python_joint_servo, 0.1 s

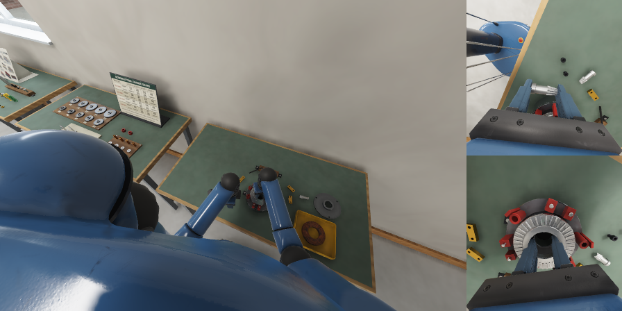R joints -32 13 82 0 -95 0, 450 18 927, 0 0 -100, -53 85 0, 31. L joints -15 -13 119 0 -106 -57, 339 147 972, 0 0 -100, 95 31 0, 48. Torso joints 844. Base. Camera 98 29 1759, 53 23 -82, 40 -92 0
right.servo_j([-0.565, 0.227, 1.423, -0.004, -1.650, 0.001])
right.gripper.move(0.031)
left.servo_j([-0.262, -0.236, 2.075, -0.001, -1.842, -0.990])
left.gripper.move(0.048)
torso.move(0.844)
base.move(0.000, 0.000, 0.000)

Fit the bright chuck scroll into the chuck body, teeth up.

right.servo_j([-0.567, 0.229, 1.379, -0.004, -1.607, 0.003])
right.gripper.move(0.038)
left.servo_j([-0.263, -0.237, 2.077, -0.001, -1.842, -0.989])
left.gripper.move(0.038)
